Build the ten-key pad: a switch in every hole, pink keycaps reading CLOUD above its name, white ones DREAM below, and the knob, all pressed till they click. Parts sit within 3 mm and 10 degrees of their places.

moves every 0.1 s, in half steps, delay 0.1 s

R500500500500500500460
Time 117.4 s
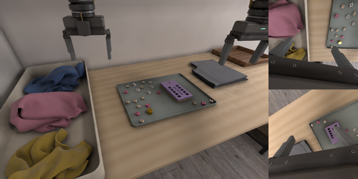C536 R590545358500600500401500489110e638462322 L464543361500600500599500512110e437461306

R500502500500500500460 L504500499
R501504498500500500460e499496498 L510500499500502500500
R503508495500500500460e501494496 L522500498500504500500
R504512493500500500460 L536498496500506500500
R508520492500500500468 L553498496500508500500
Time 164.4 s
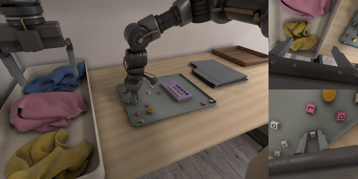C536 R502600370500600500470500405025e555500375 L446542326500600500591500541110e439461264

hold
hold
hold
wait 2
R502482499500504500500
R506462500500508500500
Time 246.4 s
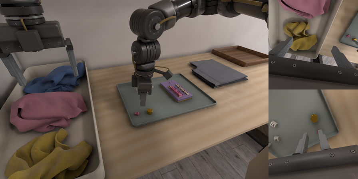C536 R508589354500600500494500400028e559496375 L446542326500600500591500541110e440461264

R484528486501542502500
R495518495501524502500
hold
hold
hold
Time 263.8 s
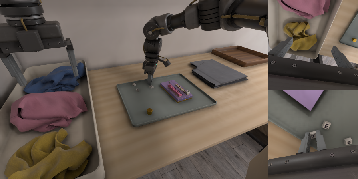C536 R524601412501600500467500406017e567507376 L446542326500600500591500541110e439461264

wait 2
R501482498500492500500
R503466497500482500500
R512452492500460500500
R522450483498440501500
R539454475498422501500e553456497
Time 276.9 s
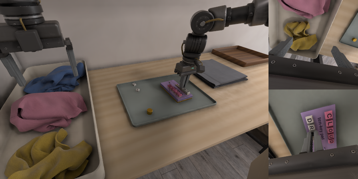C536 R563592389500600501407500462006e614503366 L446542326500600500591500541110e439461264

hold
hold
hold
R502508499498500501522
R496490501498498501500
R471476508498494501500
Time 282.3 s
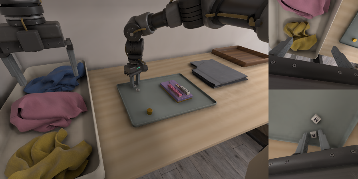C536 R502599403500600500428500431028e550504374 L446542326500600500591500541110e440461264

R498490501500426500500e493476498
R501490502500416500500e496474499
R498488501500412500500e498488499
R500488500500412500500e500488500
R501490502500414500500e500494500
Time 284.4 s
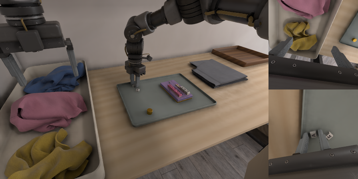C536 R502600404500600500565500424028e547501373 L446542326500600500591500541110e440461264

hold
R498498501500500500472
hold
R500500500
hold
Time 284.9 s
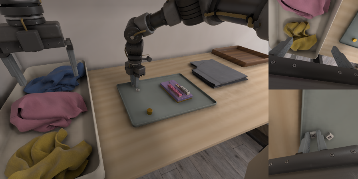C536 R502601404500600500565500424018e547502373 L446542326500600500591500541110e440461264

hold
hold
R502480499500494500500
R508458498500486500500
R529440494500470500500e548468509
R559436490500456500500
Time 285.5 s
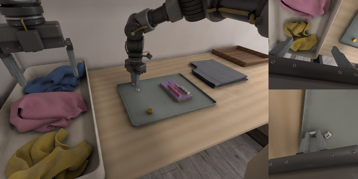C536 R503596403500600500570500429017e549499373 L446542326500600500591500541110e440461264

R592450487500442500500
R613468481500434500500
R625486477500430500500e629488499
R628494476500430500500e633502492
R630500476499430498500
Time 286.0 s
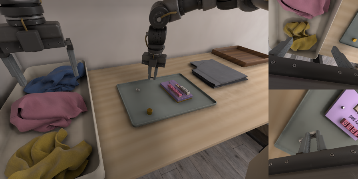C536 R528586399500600500597501475017e575491375 L446543326500600500591500541110e440461264

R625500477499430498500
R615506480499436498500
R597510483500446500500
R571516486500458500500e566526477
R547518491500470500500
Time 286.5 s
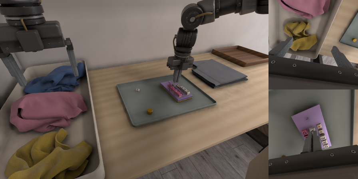C536 R556588394500600500596500528000e604494370 L446542326500600500591500541110e440461264

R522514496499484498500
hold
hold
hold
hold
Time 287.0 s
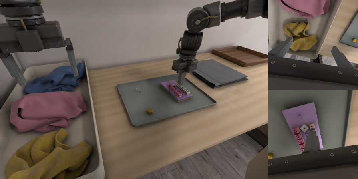C536 R561590393500600500593500538000e610497368 L446542326500600500591500541110e440461264

R500500500500500500528
hold
hold
hold
hold
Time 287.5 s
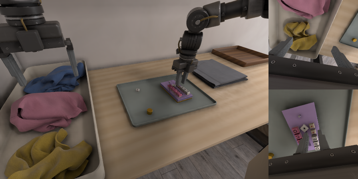C536 R561590394500600500593500538028e609497368 L446542326500600500591500541110e440461264

hold
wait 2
R498496501500514500500
R496494499501530502500
R492494500501550502500
R490496501500564500500
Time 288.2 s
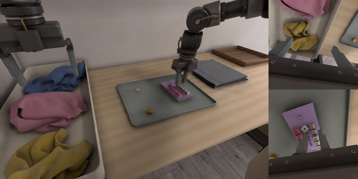C536 R560590394500600500596500529028e610497368 L446542326500600500591500541110e440461264

R487496504500578500500
R483496505500586500500
R480498503500590500500e481496507
R482500503500588500500e481496507
R485500504500582500500e487498506
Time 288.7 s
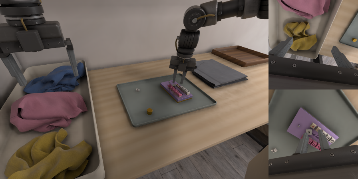C536 R557589394500600500593500463028e607497369 L446542326500600500591500541110e440461264

R486502502498572501500e489504505
R490504501500554500500e493502504
R494506500500540500500
R498514501500522500500
R500522500
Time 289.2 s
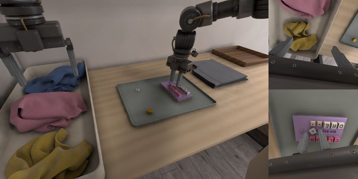C536 R554590395500600500559500419028e604497370 L446542326500600500591500541110e440461264

R500526500
R500522500500498500472
R500514500
hold
hold
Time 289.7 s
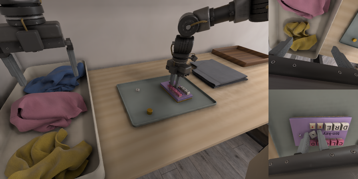C536 R554595395500600500556500417017e602499371 L446542326500600500591500541110e439461264

R499500498
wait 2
R500498500
R500492500
R500478500
R495464497
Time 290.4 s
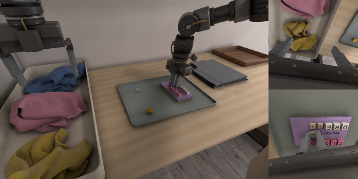C536 R554594395500600500556500417017e603499371 L446542326500600500591500541110e439461264

R475458486
R451466472
R425490461e442484516
R412516454
R422542460
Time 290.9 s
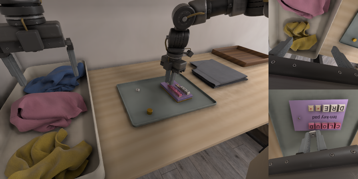C536 R543588389500600500556500417017e598496372 L446542326500600500591500541110e440461264

R444554470
R470554483
R488544493
R498528499
R500512500
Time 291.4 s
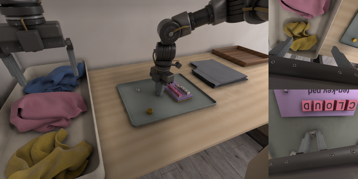C536 R532599384500600500556500417017e585500375 L446542326500600500591500541110e440461264

hold
R500500500
hold
hold
R500500500500500500511
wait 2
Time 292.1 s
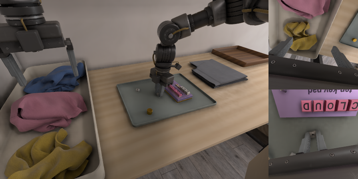C536 R532600384500600500556500417022e585501375 L446542326500600500591500541110e440461264

hold
R500492500
R500478500
R500470500
R499472498
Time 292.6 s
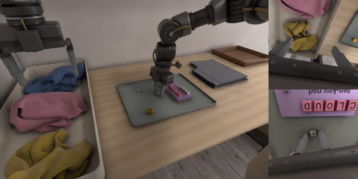C536 R532598384500600500557500417028e585501375 L446542326500600500591500541110e440461264

R499480498
hold
hold
hold
R500486500
R500474500
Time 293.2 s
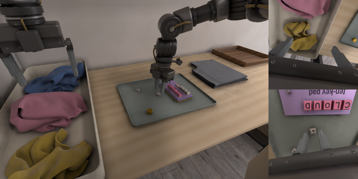C536 R532595384500600500556500417028e586499375 L446542326500600500591500541110e440461264

R495468497503500497500
R494472493509500487500
R495480495518500474500e427472506
R500488500525500462500e391462504
R503496503529500456500e364462497
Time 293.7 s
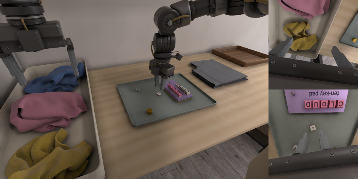C536 R532588383508599506556500417028e580494375 L447542326500600500591500541110e440461264

R505502503531500454500e353468487
R507512504528500459500e355484479
R508520506523500464500e372502474
R507522504518500474500e404516477
R504518501514500482500
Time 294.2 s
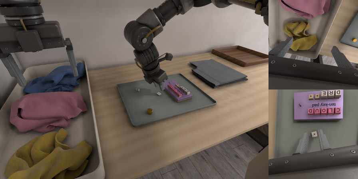C536 R533590385542586528556500417028e546489372 L446542326500600500591500541110e440461264

R502508501507500490500
hold
hold
R499500498
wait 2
R500506500500498500500
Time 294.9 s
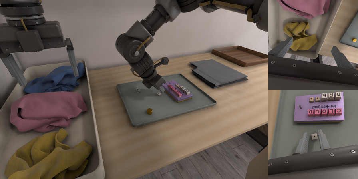C536 R534592385549580533556500417028e538492369 L446542326500600500591500541110e440461264

R500514500
R500522500
R499526498
R500526500
R500522500
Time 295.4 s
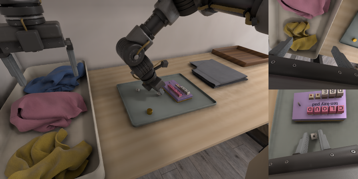C536 R534596385549580534557500418028e537495369 L446542326500600500591500541110e440461264

R500514500
hold
hold
R499500498500500500472
hold
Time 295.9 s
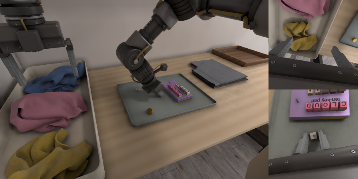C536 R534599385549580534557500418028e536497369 L446542326500600500591500541110e440461264

hold
hold
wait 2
R500484500
R500472500499500502500
R500468500491500513500
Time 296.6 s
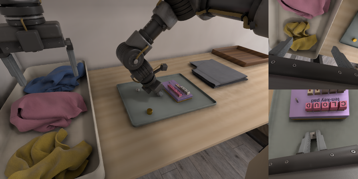C536 R534599385549580534557500418017e536497369 L446542326500600500591500541110e440461264

R502474499482500526500
R502480501475500538500
R502484499469502544500
R500484500467502547500e660500515
R498484499467500547500e664522506
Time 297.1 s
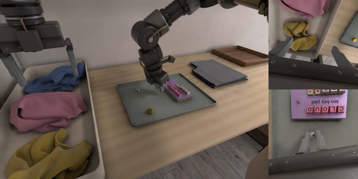C536 R534593385529594520557500418017e559489374 L446542326500600500591500541110e440461264

R500490500468500549500e652536495
R500498500468500549500e631538486
R500508500466500549500
R500512500466500549500
R499516498466502549500
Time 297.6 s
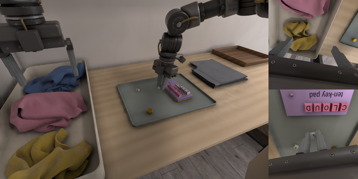C536 R533591385488599492557500418017e594496373 L446542326500600500591500541110e440461264

R500516500468502549500
R500518500472500541500
R500520500480500533500
R500526500488500518500
R500528500
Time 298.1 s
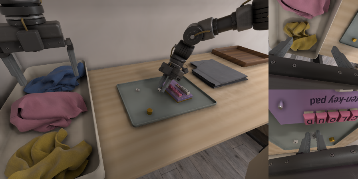C536 R534595385454583468557500418017e607505369 L446542326500600500591500541110e440461264

R499520498
hold
hold
hold
R500500500500500500510
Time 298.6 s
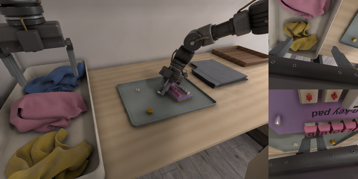C536 R534599385451581466557500418017e607508369 L446542326500600500591500541110e440461264

hold
hold
hold
R499492498
R499476498
R499472498506500492500
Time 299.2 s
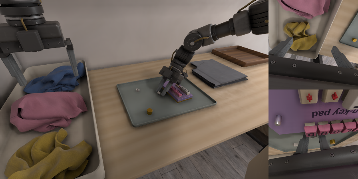C536 R534599385451581466557500418027e607508369 L446542326500600500591500541110e440461264

R498480499516500477500
R495490497527500461500e466464514
R495494497532500451500
R498494499532500451500
R498496501529500456500
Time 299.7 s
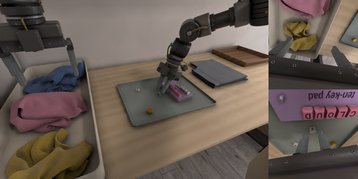C536 R533595384471594480556500417027e602501371 L446542326500600500591500541110e440461264

R500496500525500464500
R499496498519500472500
R499496498514500482500
hold
hold
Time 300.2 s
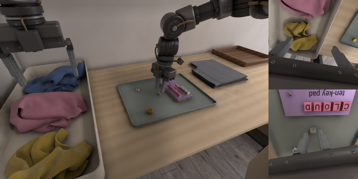C536 R533594384499600500556501417027e587496375 L446542326500600500591500541110e440461264

hold
R500484500
R499470498499500498500
R495470497507500488500e471472502
R495480495514502475500
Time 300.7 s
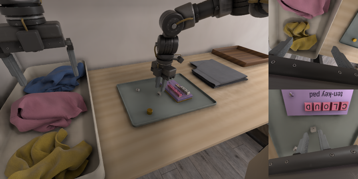C536 R533591384500600500556500417027e587495374 L446542326500600500591500541110e440461264

R497486497524502460500
R500490500534500451500e349474497
R505506503534500451500e340482487
R507520504528500459500e350498478
R510526506520500467500e383510477
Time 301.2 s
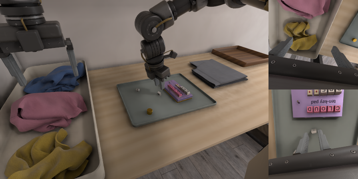C536 R533588384531593521556500417027e559488374 L446542326500600500591500541110e440461264

R505520505516500477500e415516480
R505512503509500487500
R502504499
hold
R499500498500500500500
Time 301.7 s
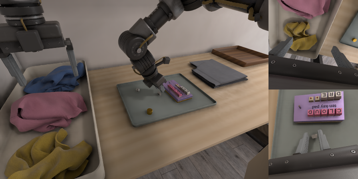C536 R534592385547583531555500417027e541491370 L446542326500600500591500541110e440461264

hold
R498504501
R500510500500502500500
R500518500
R499524498
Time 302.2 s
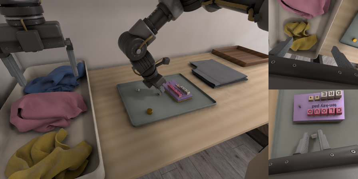C536 R534593385547582531555500417027e540492370 L446542326500600500591500541110e440461264

R499526498
R499526498
R500518500
hold
hold
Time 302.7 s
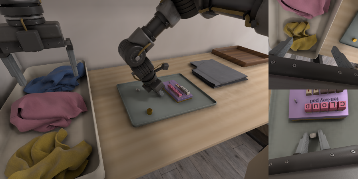C536 R534599385547582531555500416027e539496370 L446542326500600500591500541110e440461264

R500500500
R500500500500500500473
hold
hold
hold
hold
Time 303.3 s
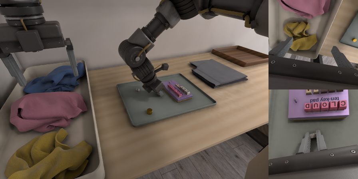C536 R534600385547582531555500416017e539497370 L446542326500600500591500541110e440461264

hold
R500484500
R500470500499500502500
R500470500492500515500
R501482498481500528500
R502492499472500541500
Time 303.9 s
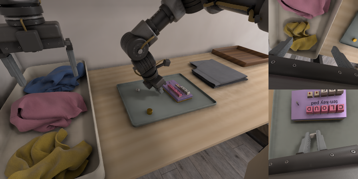C536 R534595385542586528555500416017e543493371 L446542326500600500591500541110e440461264

R500496500466500549500e666500522
R498494501465498553500e682528511
R500494500466500555500
R499498498464500556500
R497502497462500556500
